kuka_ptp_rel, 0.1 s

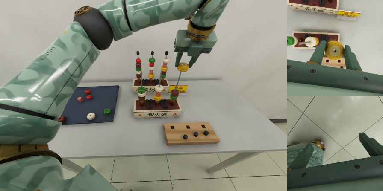R joints 19 63 -42 94 77 -72 44, 368 -434 597, 0 0 -100, 0 -100 0, 110. L joints 126 16 -88 80 -136 124 40, 595 88 1111, 36 15 -92, 38 -93 0, 43. Torso joints 236. Base. Head 30 42. Camera 184 42 1276, 64 37 -67, 50 -87 0

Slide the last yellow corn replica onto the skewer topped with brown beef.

L: PTP_REL {A1 -0.09, A2 -0.10, A3 -0.17, A4 -0.27, A5 -0.15, A6 -0.20, A7 -0.08}
L: GRIP(38.7)
